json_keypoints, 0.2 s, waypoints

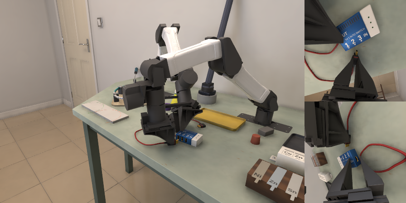R 390 120 29, 38 50 -78, -14 -80 -58, 28. L 454 141 17, -7 3 -100, 55 83 -1, 10. Camera 894 504 367, -65 -67 -35, -71 70 -1
{"right": {"points": [343.6, 60.4, 122.0, 392.9, 139.2, 42.4, 386.2, 101.2, 14.8]}, "left": {"points": [461.8, 136.8, 137.1, 461.8, 153.0, 17.3, 445.5, 128.3, 17.6]}}

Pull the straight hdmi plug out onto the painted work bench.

{"right": {"points": [345.8, 60.8, 122.9, 393.9, 139.2, 42.2, 386.8, 101.3, 15.0]}, "left": {"points": [461.2, 137.0, 137.9, 459.8, 151.2, 18.1, 446.2, 130.6, 18.4]}}
